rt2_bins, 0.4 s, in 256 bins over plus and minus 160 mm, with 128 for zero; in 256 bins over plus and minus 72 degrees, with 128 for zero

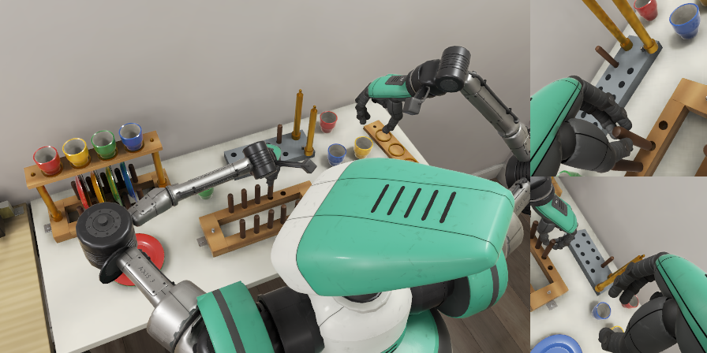R 379 -239 1164, 0 0 -100, 88 48 0, 36, tips 15 22 124, 24 72 125, 7 72 125, -10 40 66, -22 39 59. L 469 -40 954, -1 0 -100, -87 50 1, 5, tips 15 -38 124, 24 -59 125, 6 -57 125, -10 -43 56, -22 -41 51. Base. Camera -208 277 1946, 55 -25 -80, -39 -92 2

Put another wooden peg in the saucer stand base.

0 128 128 128 128 128 128 160 128 128 128 128 128 128 128 128 128 128 128 128 128 128 128 127 127 118 128 128 128 255 128 128 128 128 128 128 128 128 128 128 128 128 128 128 128 128 128 128
